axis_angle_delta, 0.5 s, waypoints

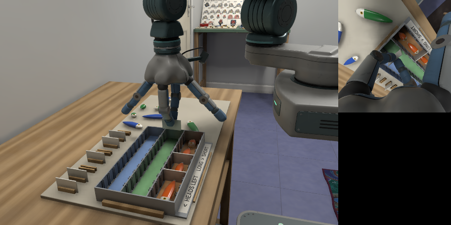R 417 201 89, -2 0 -100, 2 100 0, 0, tips 0 -9 157, 121 0 141, 0 10 157, -121 0 141. Base. Camera 235 796 370, 28 -88 -39, -96 -29 -4

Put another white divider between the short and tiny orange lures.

position: -4.8 1.1 -1.2; rotation: -0.06 0.98 0.19 0.5; gripper: 0.0; thumb: 0.0 0.1 -0.1; index: 0.0 0.0 0.0; middle: 0.0 -0.2 -0.1; ring: 0.0 0.0 0.0
base: 0.0 0.0 0.0
